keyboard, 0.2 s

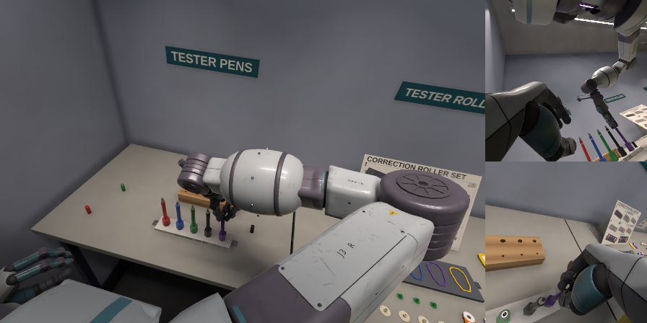R -14 614 514, -9 99 -5, 83 11 54, 2, tips 21 46 153, 34 70 155, 9 68 155. L -418 632 324, 74 26 62, -20 96 -17, 30, tips 22 -33 154, 30 -83 155, 6 -84 154. Base. Camera 1598, 5 60 80, 100 -8 0

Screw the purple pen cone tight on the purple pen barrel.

R> thumb 0 -3 0 index 1 2 0 middle 0 2 1
